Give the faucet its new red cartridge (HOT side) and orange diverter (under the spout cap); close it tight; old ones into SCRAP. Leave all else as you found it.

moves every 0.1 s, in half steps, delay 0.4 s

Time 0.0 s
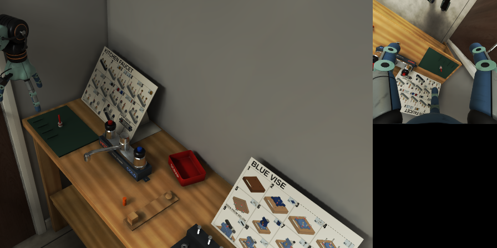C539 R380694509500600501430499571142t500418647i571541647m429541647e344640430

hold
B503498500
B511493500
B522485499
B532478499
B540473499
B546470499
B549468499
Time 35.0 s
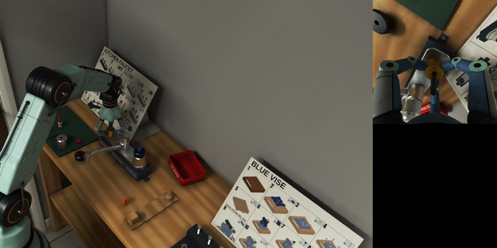C539 R446761547500600500572500570030t500475631i519512632m481511631e414659476

R500498496500412500500
R500498496500402500500
R500498496500398500500
R500498496500398500500
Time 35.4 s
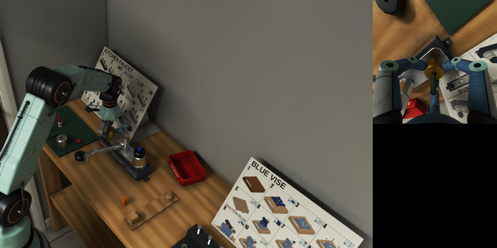C539 R446761547500600500541500591030t500475631i519512632m481511631e414659476

R502498496500394502500
R502498496500394502500
R502498498500396500500
R502498498500396500500t500517490i472485474m528485475
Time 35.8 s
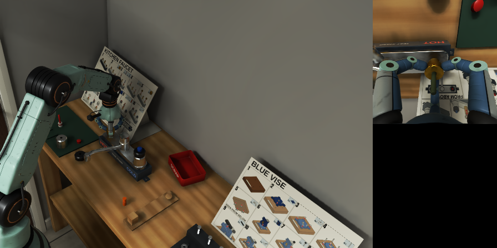C539 R445761547500600500473500596030t500475631i519512632m481511631e414659476

R504498498500396500500
R504498498500394500500
R504498500500394500500
R504498500500394500500
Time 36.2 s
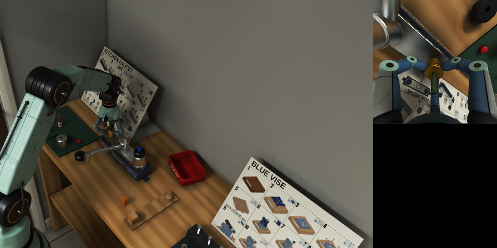C539 R445761547500600500413500549030t500475631i519512632m481511631e414659476

R504498500500396500500
R504498500500404500500
R502498502500440500500
R502498502500478500500
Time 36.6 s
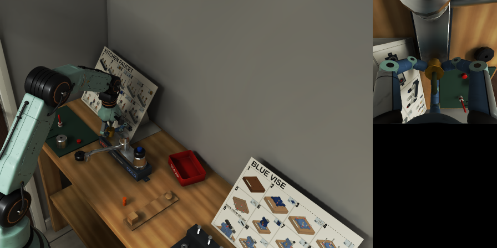C539 R445761547500600500404500473030t500475631i519512632m481511631e414659476

hold
hold
Rt500513493i478487482m523488482
Rt500505498i491495495m509495495
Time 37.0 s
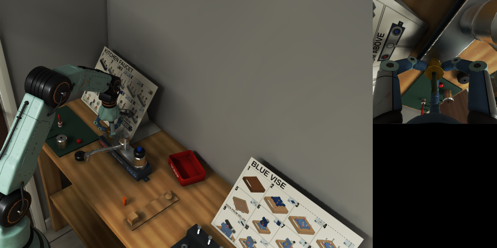C539 R445761546500600500438500421030t500475631i519512632m481511632e414659475

Rt500499500i501500500m499500500
Rt500497500i502502500m497501500
Rt500495500i504502500m496502500
hold
Rt500499500
Ri502501500m498501500
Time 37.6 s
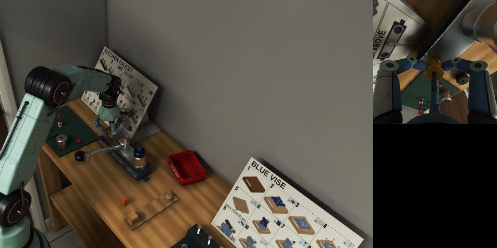C539 R445761546500600500440500420033t500474631i520513632m480512632e414659475

R500500500500508500500t500501501
R500500500500546500500
R500500500500588500500t500500501i501500500
R500500500500606500500
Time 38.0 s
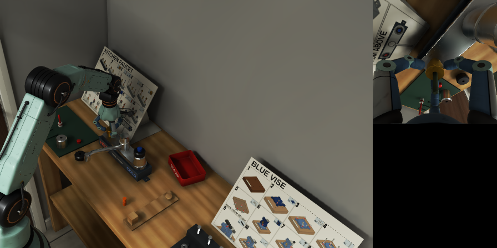C539 R446761547500600500440500420040t500471631i523514632m477513632e414659476

R500500500500608500500t500500501
R500500500500610500500
R500500500500610500500
R500500500500608500500
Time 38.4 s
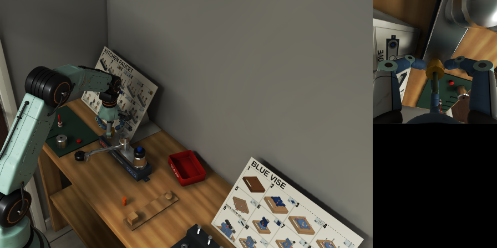C539 R446761547500600500411500454041t500471632i525515632m475514632e414659476

R500500500500610500500
R500500500500610500500
R500500500500610500500
R500500500500610500500
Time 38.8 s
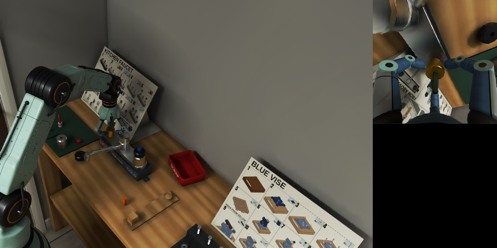C539 R446761547500600500406500534042t500471633i525515632m475514632e414659475

R500500500500608500500
R500500500500608500500
R500500500500610500500
R500500500500610500500
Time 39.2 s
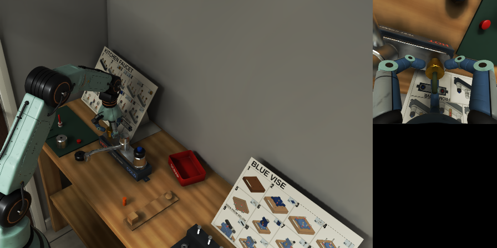C539 R446761547500600500462500593042t500471633i525515632m475514632e414659476

R500500500500610500500
R500500500500610500500
R500500500500610500500
R500500500500608500500
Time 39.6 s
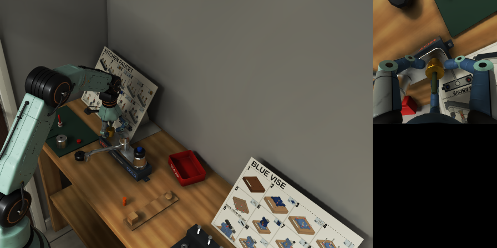C539 R446761547500600500552500586042t500471633i525515632m475514632e414659476

R500500500500608500500
R500500500500610500500
R500500500500612498500
R500500500500612498500
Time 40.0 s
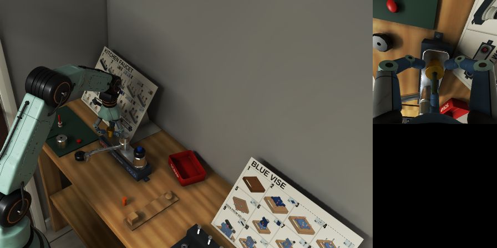C539 R446761547500600500596500529042t500471633i525515632m475514632e414659476

R500500502500608500500
R500500500500608500500
R500500500500610500500
R500498500500610498500
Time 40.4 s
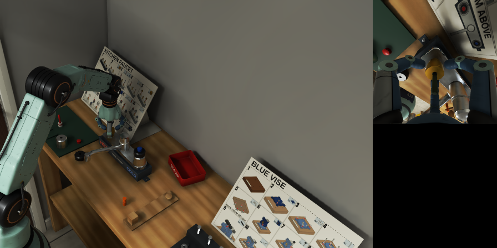C539 R446761547500600500586500448042t500471633i525515632m475514632e414659476

R500500500500600498500
R500500500500564500500
R500500500500524500500
hold
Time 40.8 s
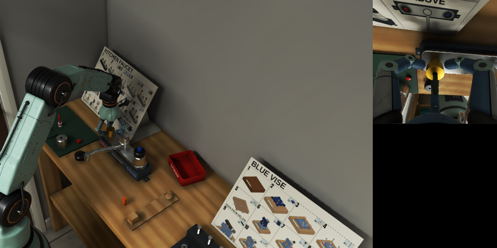C539 R446761547500600500520500402042t500471633i525515632m475514632e414659476

hold
Rt500505500i496498500m504498500
R500500500500492500500
R500500500500454500500t500505500i496497501
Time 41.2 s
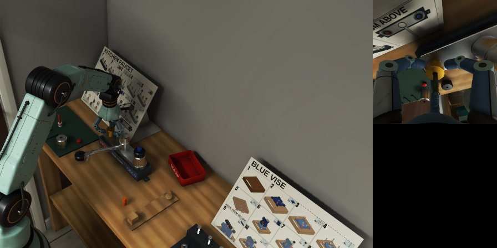C539 R446761547500600500481500402042t500471633i525515632m475514632e414659476

R500500500500412500500t500503500i496497500m504498500
R500500500500394500500t500500499i498498499m502499499
R500500500500390502500t500503497i493496495m507496496
R500500500500390502500t500507495i489493492m512494493
R500500500500390500500t500508495i488492491m513493492
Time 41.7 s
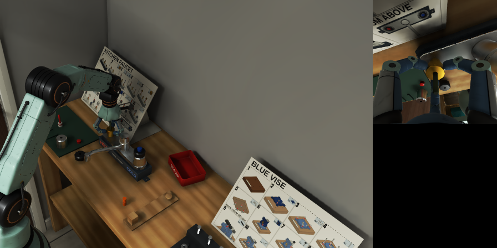C539 R446761547500600500496500400034t500476633i522513633m478513632e414659476

R500498502500388500500i489493493m512494493
R500498502500390500500
R500498502500390500500
R500498502500392500500
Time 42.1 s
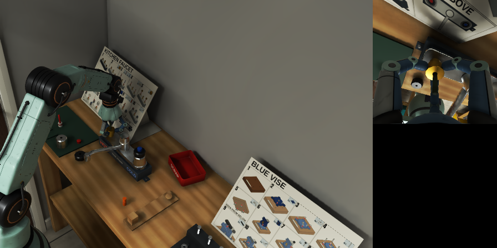C539 R446761547500600500570500428030t500477631i520512632m479511632e414659476

R500498502500390502500
R500498502500388502500
R500498502500390500500
R500498502500390500500
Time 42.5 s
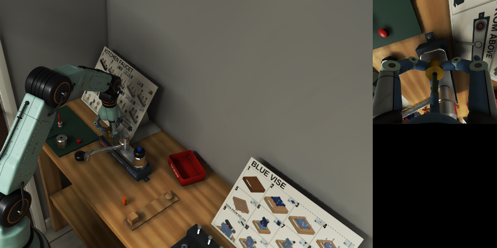C539 R446761547500600500600500504030t500477631i519512632m480511632e414659476

R500498500500392500500
R500498500500388500500
R500498502500390500500
R500498502500390502500
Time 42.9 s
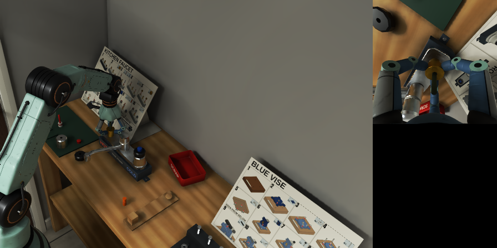C539 R446761547500600500564500577030t500477631i520511632m480511631e414659476

R500498500500392502500
R500498500500390500500
R500498502500390500500
R500498502500390500500
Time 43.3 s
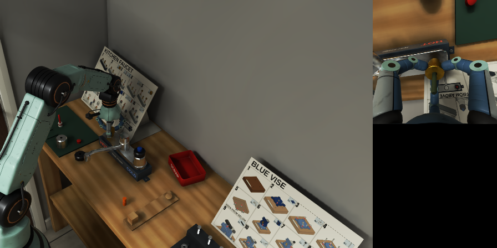C539 R446761547500600500485500599030t500477631i520511632m480511631e414659476

R500498500500392500500
R500498500500390500500
R502498502500390500500
R502498502500390500500
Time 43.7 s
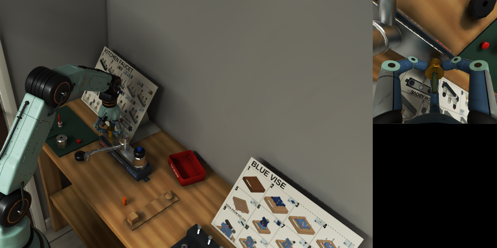C539 R445761547500600500417500556030t500477631i520511632m480511631e414659476

R500498502500388502500
R500498502500396502500
R500498502500436500500
hold
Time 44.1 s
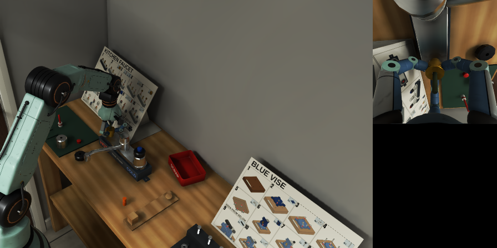C539 R445761547500600500403500478030t500477631i520511632m480511631e414659476

hold
R500498502500500500500t500507497i488493492m511493493
hold
Rt500505498i491495495m508495495
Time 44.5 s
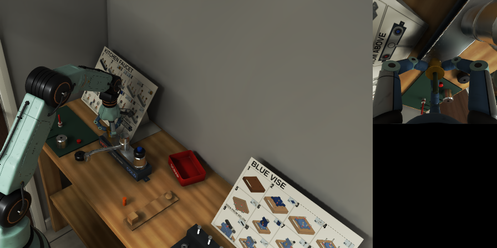C539 R445761547500600500440500420030t500477631i520511632m480511631e414659476

Rt500502499i497498498m503498498
Rt500499500i501500500m499500500
Rt500497500i502501500m497502500
Rt500495500i503502500m497502500
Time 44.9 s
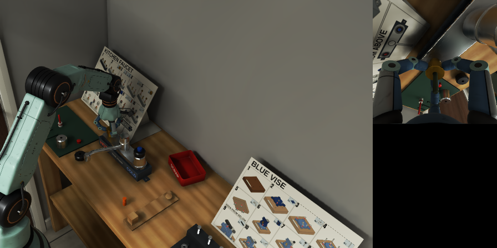C539 R445761547500600500441500419030t500477631i521511632m480511632e414659476

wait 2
Rm499501500
R500500498500508500500m498501500
R500500498500546500500t500500501i501501500m498501501
R500500500500588500500t500500501
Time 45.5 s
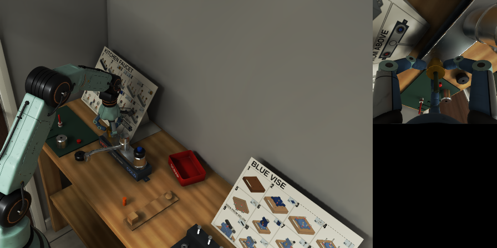C539 R445761547500600500441500419038t500472632i524513632m477513632e414659476

R500500500500608500500
R500500500500610500500
R500500500500610500500
R500500500500610500500
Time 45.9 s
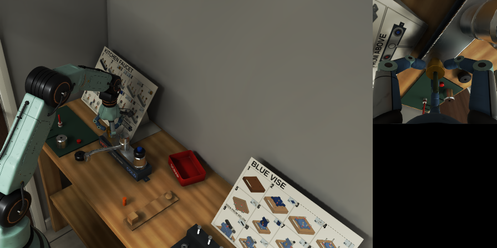C539 R445761547500600500430500429041t500472632i524514632m476514632e414659476

R500500500498608500500
R500500500498610500500
R500500500500610498500
R500500500500610498500
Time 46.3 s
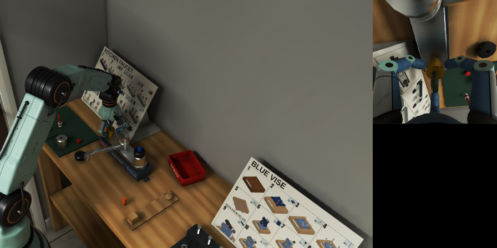C539 R445761547500600500400500503042t500471632i525515632m475515633e414659476

R500500500500610500500
R500500500500608500500
R500500500500610500500
R500500500500612500500
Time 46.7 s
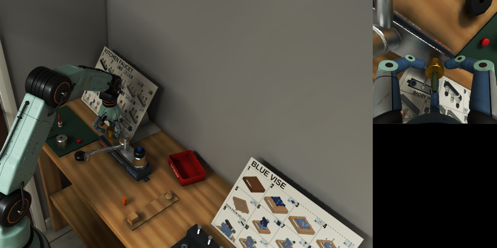C539 R446761547500600500435500576042t500471632i525515632m475515633e414659476

R500500500500610500500
R500500500500608500500
R500500500500608498500
R500500500500612498500
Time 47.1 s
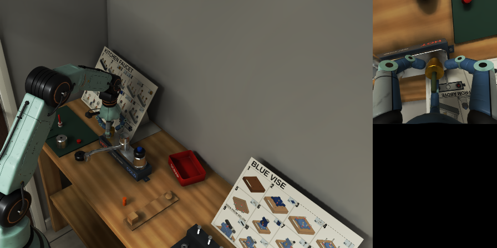C539 R445761547500600500512500599042t500471632i525515632m475515633e414659476

R500500500500612500500
R500500498500610500500
R500500498500610500500
R500500500500610498500
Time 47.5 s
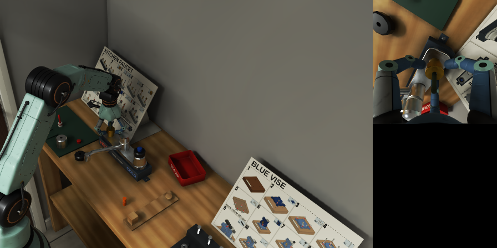C539 R445761547500600500582500558042t500471632i525515632m475515633e414659476

R500500500500610498500
R500500500500610500500
R500500500500610500500
R500500500500610498500
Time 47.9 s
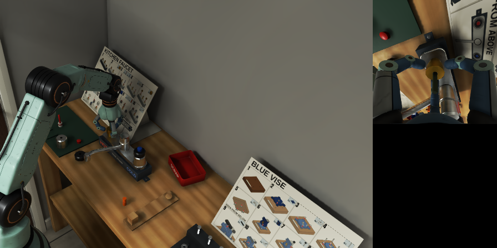C539 R445761547500600500598500478042t500471632i525515632m475515633e414659476

R500500500500610498500
R500500500500602500500
R500500500500564500500
R500500500500524500500
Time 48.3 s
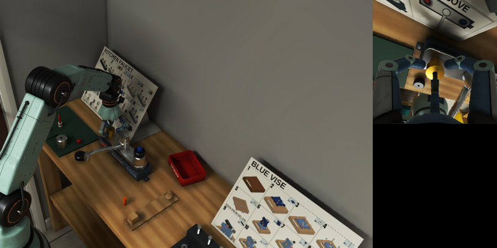C539 R445761547500600500540500408042t500471632i525515632m475515633e414659476

hold
hold
Rt500505500i496498500m504497500
R500500500500492500500
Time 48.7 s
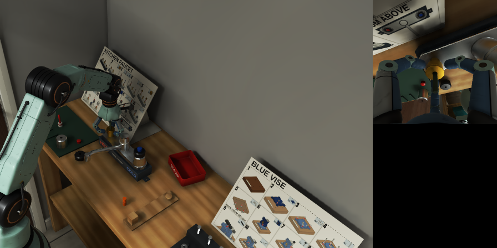C539 R446761547500600500483500402042t500471632i525515632m475515633e414659476

R500500500500452500500t500505500i496498500m505497500
R500500500500412500500t500503500i496497500m505498500
R500500500500394500500t500498500i496497500m501500500
R500500500500390500500t500501498i496497498m505498497
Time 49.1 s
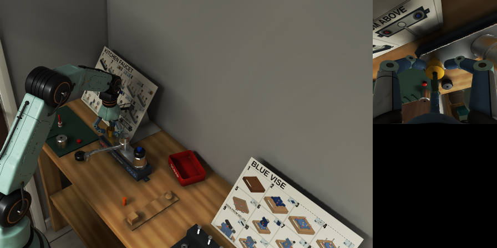C539 R445761547500600500481500402038t500474632i524514632m476513633e414659476

R500500500500388500500t500506496i491495494m510495493
R500500500500390502500t500510495i488492491m514492491
R500500500500390502500
R500498500500392500500t500508496m513493492
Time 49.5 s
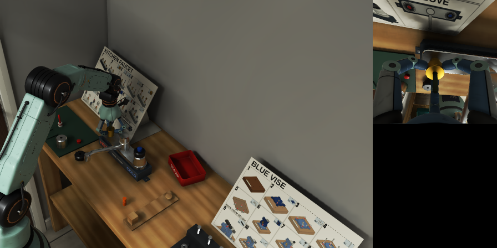C539 R446760547500600500545500411033t500475633i521512633m479512633e414659476

R500498500500390500500
R500498500500390500500
R500498500500390500500
R500498500500390500500
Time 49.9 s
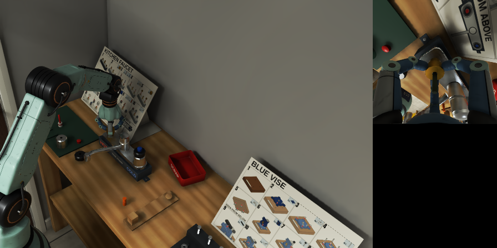C539 R446761547500600500596500473030t500477632i520512632m480511632e414659476

R500498500500388500500
R498498500500390500500
R498498500500390500500
R500498500498390502500
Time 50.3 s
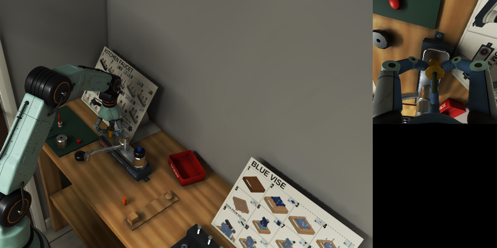C539 R446761547500600500585500553030t500477632i520511632m480511632e414659475

R500498500498390500500
R500498500500392500500
R500498500500390502500
R500498500500390502500
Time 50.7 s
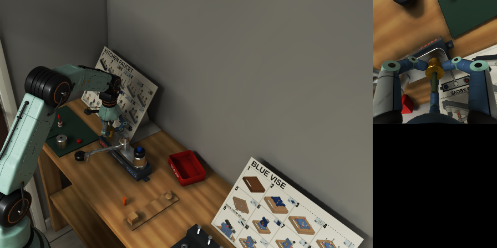C539 R446761547500600500517500599030t500477632i520511632m480511632e414659475

R500498500500390500500
R500498498500390500500
R500498498500390500500
R500498500500388502500
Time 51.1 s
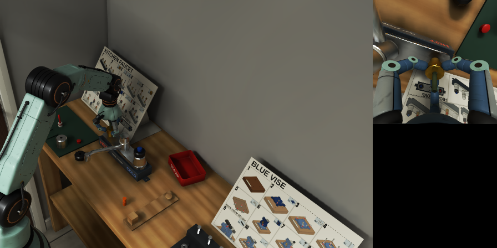C539 R446760547500600500439500579030t500477632i520511632m480511632e414659476

R500498500500390502500
R500498500500390500500
R500498500500390500500
R500498500500396500500
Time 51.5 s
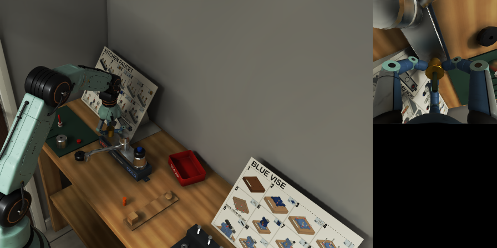C539 R445760547500600500400500508030t500477632i520511632m480511632e414659475

R500498500500436500500
Rm512492493
hold
R500500500500500500500
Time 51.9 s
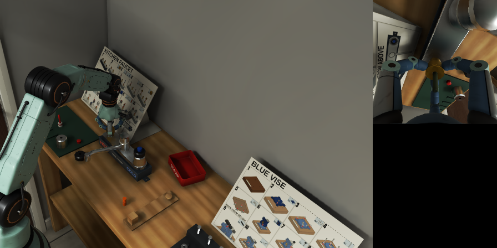C539 R445760547500600500427500432030t500477632i520511632m480511632e414659476

hold
Rt500506497i491495495m509494495
Rt500502499i497498498m503498498
Rt500499500i501500500m499500500
Rt500497500i503501500m497502500
Rt500496500i503502500m497502500
R500500500
Rm498502500
Rt500499500i501501500m498501500
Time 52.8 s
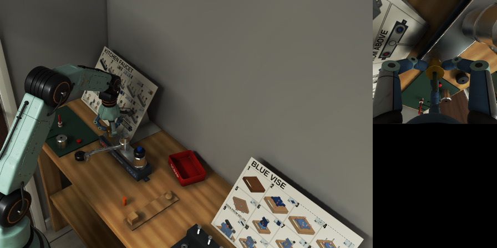C539 R445760547500600500441500420032t500476632i521512632m479511632e414659475

hold
Rm499501500
R500500500500508500500
R500500500500546500500
R500500500500586500500
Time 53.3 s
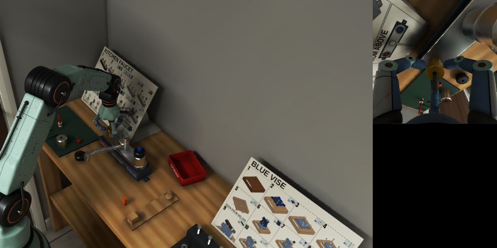C539 R445760547500600500441500420040t500472632i524514632m476514632e414659475

R500500500500606500500
R500500500500610500500
R500500500500610500500
R500500500500610500500
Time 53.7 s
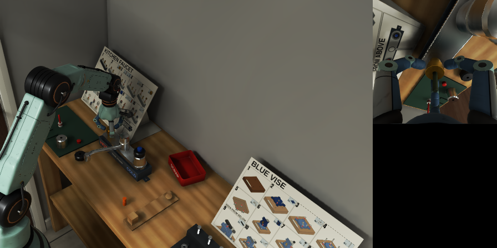C539 R445760547500600500423500436041t500472632i524514632m475514632e414659475

R500500500500608500500
R500500500500608500500
R500500500500610500500
R500500500500610500500
